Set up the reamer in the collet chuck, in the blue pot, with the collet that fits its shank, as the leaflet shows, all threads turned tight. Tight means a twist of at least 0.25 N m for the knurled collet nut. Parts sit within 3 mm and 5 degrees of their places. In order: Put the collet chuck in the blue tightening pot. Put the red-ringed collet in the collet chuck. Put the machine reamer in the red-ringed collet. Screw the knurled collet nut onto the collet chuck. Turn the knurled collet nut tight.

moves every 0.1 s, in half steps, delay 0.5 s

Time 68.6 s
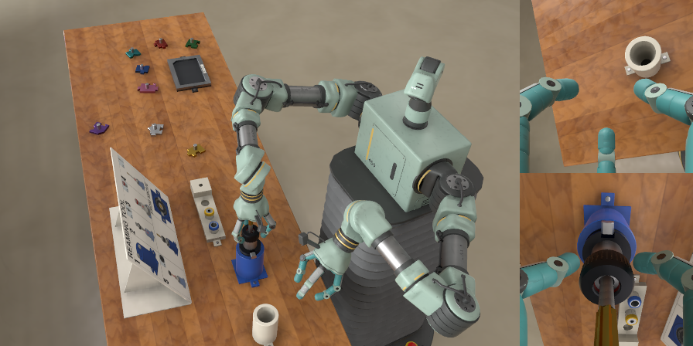C545 R505828520500600500400500509057t500464646i531518646m468519647e506761590 L540810461448580469455506589058t500537647i532481647m468482647e616781431

hold
hold
Rt500504500i496498500m504497500
hold
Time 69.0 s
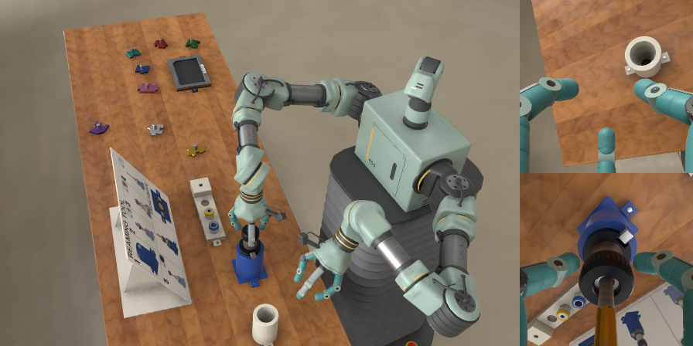C545 R505828520500600501417501444057t500464646i531518646m468519647e507759590 L540810461448580469455506589058t500537647i532481647m468482647e616781431

Rt500504500i496498500m504497500
Rt500504500i496498500m504498500
Rt500504500i496498500m504498500
Rt500499500i500499500m501500500
Rt500508497i489493496m512493496
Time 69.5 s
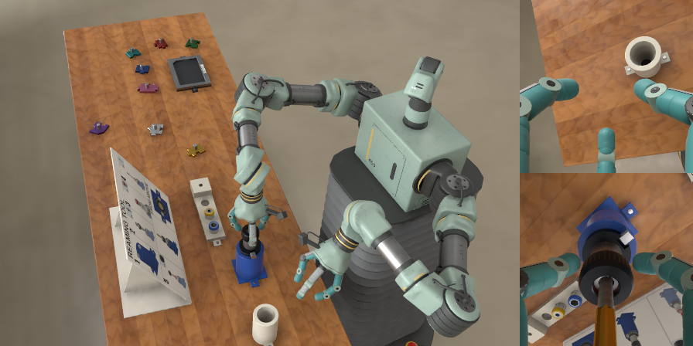C545 R505828520500600501419501442053t500466646i530517646m470518647e507759590 L540810461448580469455506589058t500537647i532481647m468482647e616781431

Rt500518493i477487489m523486489
Rt500526488i468482481m532481481
Rt500525489i470483482
R503496503500522500500m530483482e498512499
R501496504500566500500m530483483
R501496504500606500500
R501496504500626500500
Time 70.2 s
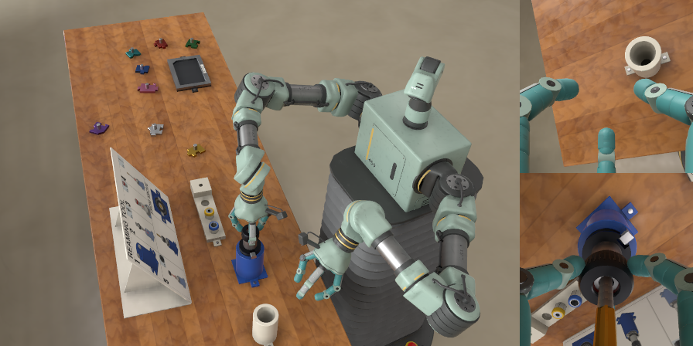C545 R505828520500600501419501442044t500470646i526515646m474515646e507759590 L540810461448580469455506589058t500537647i532481647m468482647e616781431

R503496503500632500500
R503496503500632500500
R503496503501632502500
R503496503501632502500
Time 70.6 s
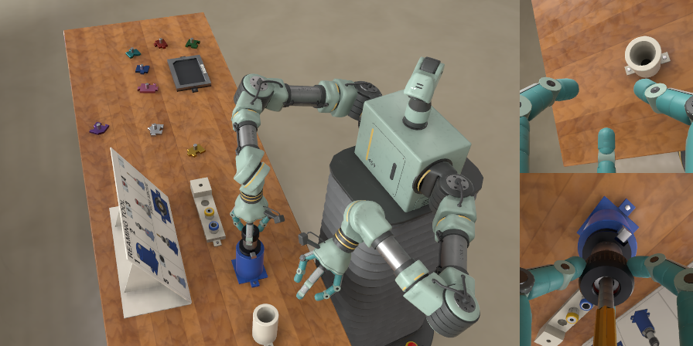C545 R505828520501600501407501464043t500471646i525515646m475515646e506760590 L540810461448580469455506589058t500537647i532481647m468482647e616781431

R503496503500632500500e494522502
R503496503500632500500
R503496503500632500500
R503496503501632502500
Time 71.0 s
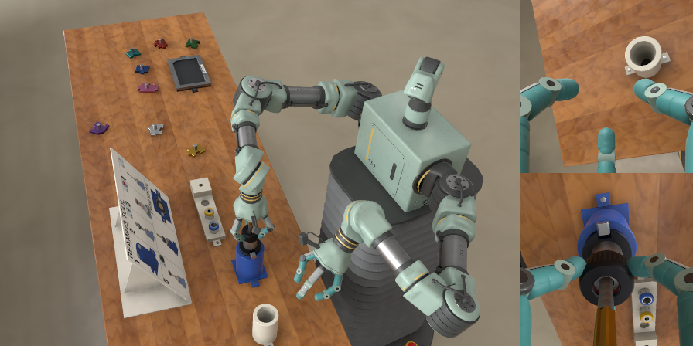C545 R505828520501600500411501545043t500471646i525515646m475515646e506762590 L540810461448580469455506589058t500537647i532481647m468482647e616781431

R503496503500632500500
R503496503500632500500
R503496503500632500500e497526495
R503496503500632500500
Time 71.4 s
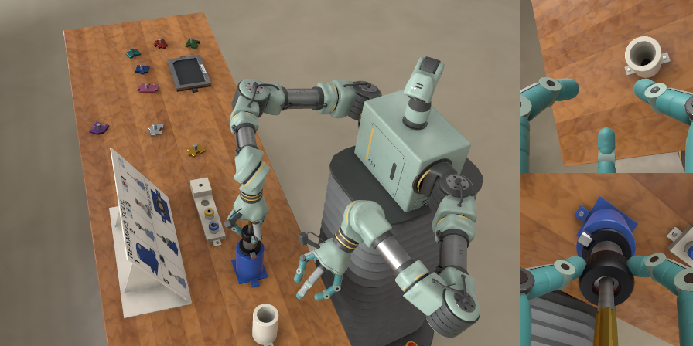C545 R505828520501600500474500597043t500471646i526515646m475515646e505765591 L540810461448580469455506589058t500537647i532481647m468482647e616781431

R503496503500632500500
R503496503500632500500i470483483m529482483
R503496503500632500500
R503496503500632500500
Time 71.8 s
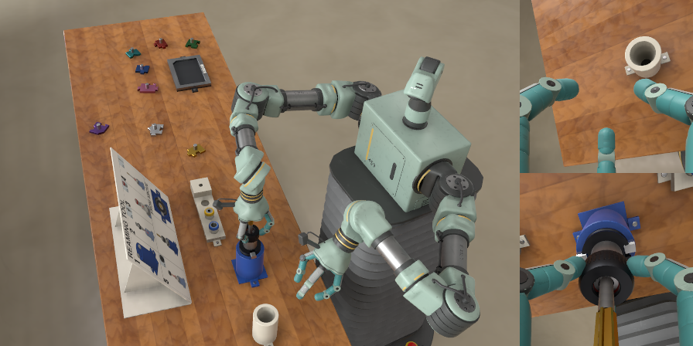C545 R505828520500600500555500583043t500471646i526515646m475515646e504768591 L540810461448580469455506589058t500537647i532481647m468482647e617781431

R502496501500632500500e499532490
R502496501500632500500
R503496503500632500500
R503496503500632500500
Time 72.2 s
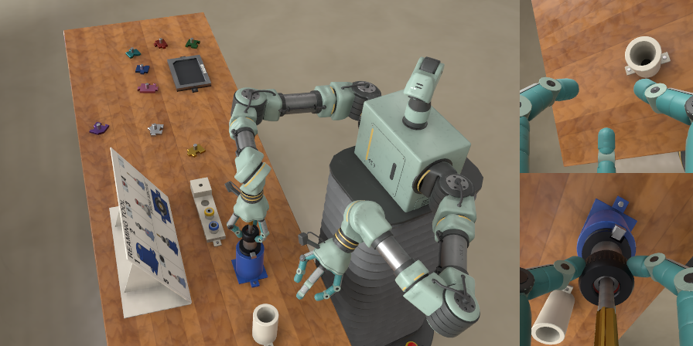C545 R505828520500600500599500514043t500471646i526515646m475515646e503772591 L540810461448580469455506589058t500537647i532481647m468482647e617781431

R503496503500632500500
R501496504500632500500
R501496504500612500500
R503496503500568500500
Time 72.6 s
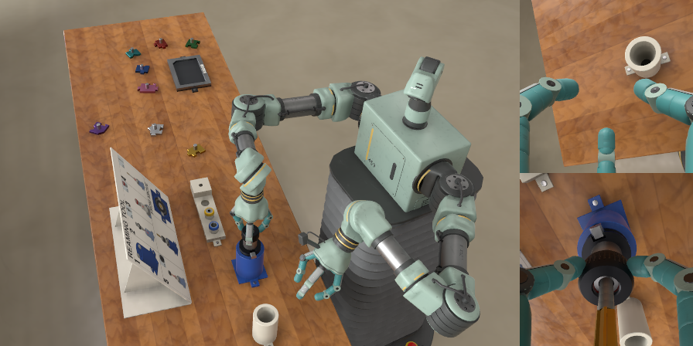C545 R505828520499600500576501435043t500471646i525515646m475515646e503778590 L540810461448580469455506589058t500537647i532481647m468482647e617781431

hold
hold
hold
Rt500519492i476485487m524485487
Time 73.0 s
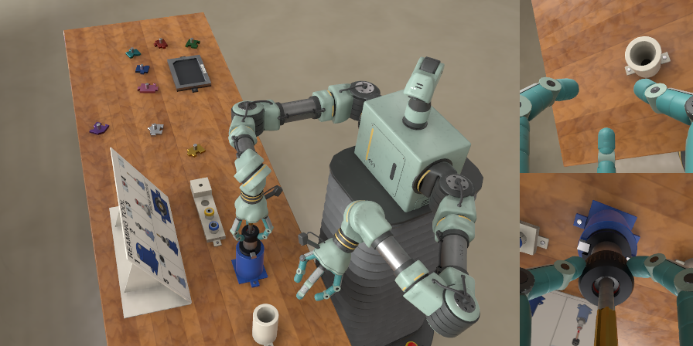C545 R505828520500600501502501400043t500471646i525515646m475515646e503783589 L540810461448580469455506589058t500537647i532481647m468482647e617781431

Rt500508498i490494497m510494497
Rt500499500i501500500m500501500
Rt500498500i502501500m499501500
Rt500497500i503501500m498501500
R501498502t500497500i503501500m498501500
Ri502501500
Rt500499500
Rt500499500i502501500m498501500
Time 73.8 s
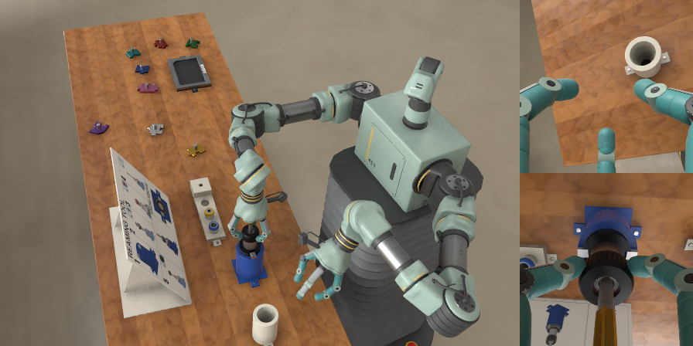C545 R505828520500600501482501402045t500470646i526515646m473515647e503784588 L540810461448580469455506589058t500537647i532481647m468482647e616781431

R501498504t500498500
R501498504500494500500
R501498504500458500500
R501496504500412500500
R501496504498380501500
R501496504498370501500e500480500
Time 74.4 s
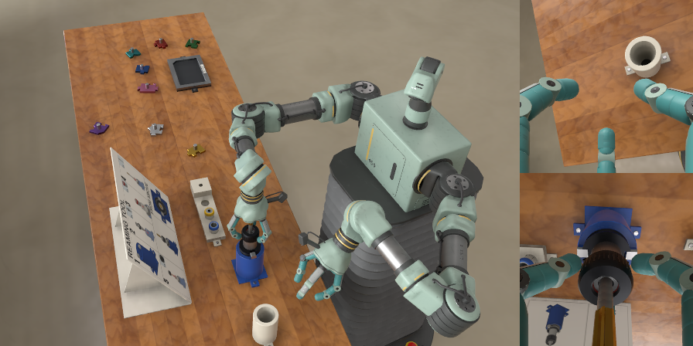C545 R505828520500600501482501402053t500466646i530517646m470517647e503784588 L540810461448580469455506589058t500537647i532481647m468482647e616781431

R501498504500368500500
R501498504500368500500
R501498502500368500500
R502498501500368500500
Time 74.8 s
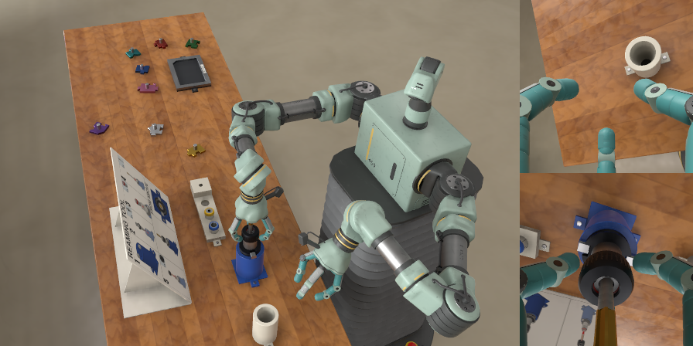C545 R505828520500600501517501401056t500464646i531518646m469518647e503782589 L540810461448580469455506589058t500537647i532481647m468482647e616781431

R503496503500368500500
R501496504500368500500
R501496504500368500500
R501498504500368500500
